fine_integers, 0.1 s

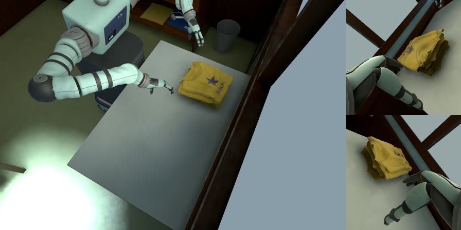R 516 -186 136, 12 8 -99, 86 49 14, 81, tips 12 -10 103, 18 87 105, 3 89 106. L 514 180 134, 24 -15 -96, -84 46 -28, 81, tips 13 10 103, 17 -89 104, 3 -89 105. Base. Camera 791 -589 912, -20 38 -91, 88 48 1
51566,-18644,13625,15439,26568,1983,8060,1244,-972,10348,1788,8667,10508,335,8872,10569,51433,18048,13447,-15266,25673,-3886,8060,1286,974,10348,1748,-8856,10441,305,-8874,10522,0,0,0

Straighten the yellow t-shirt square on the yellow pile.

53741,-18163,12998,16602,26034,1815,8060,1246,-1028,10355,1792,8925,10447,340,8914,10562,53649,17967,12774,-16554,25177,-3350,8060,1291,1036,10365,1742,-8947,10413,309,-8916,10515,0,3,0
